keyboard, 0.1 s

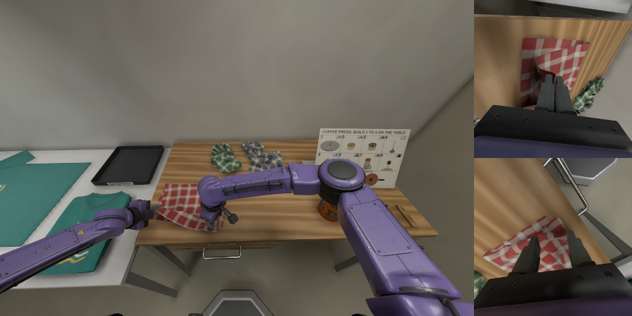R -88 611 270, -6 100 1, -46 -1 -89, 47. L -338 624 321, 18 76 63, 5 -64 76, 6. Base. Head 0 45. Camera 1543, 0 71 71, 100 0 0

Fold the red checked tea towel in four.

R> a2 f1 e4 L> x6
